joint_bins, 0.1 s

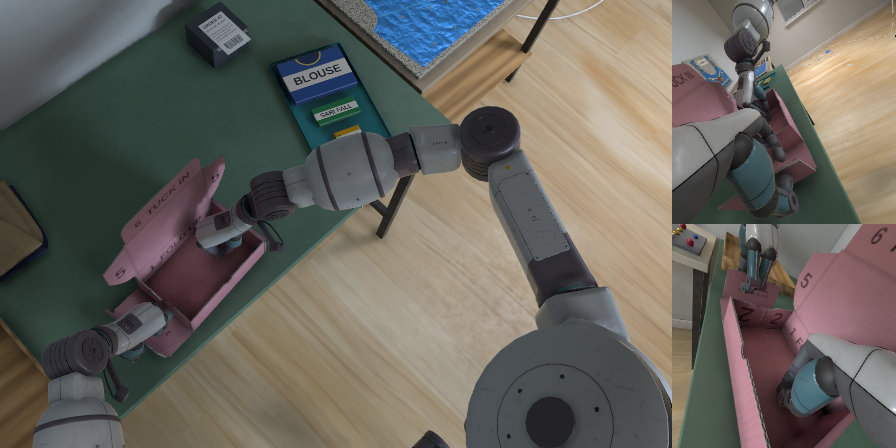R joints 108 35 -104 91 77 -35 9, 774 -13 23, 0 1 -100, 60 80 1, 0, tips 19 50 152, 25 62 154, 9 56 79. L joints 84 54 -66 92 105 -62 -57, 714 224 60, 2 -7 -100, -12 99 -7, 14, tips 24 -28 133, 27 -72 136, 8 -54 93. Torso joints 449. Base. Camera 312 320 1509, 20 -35 -91, -71 -70 11

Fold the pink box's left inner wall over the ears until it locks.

128 128 128 128 128 128 128 0 128 128 128 128 128 128 128 128 128 129 128 128 128 128 127 129 23 128 128 128 128 129 128 128 128 128 128 128 128 128
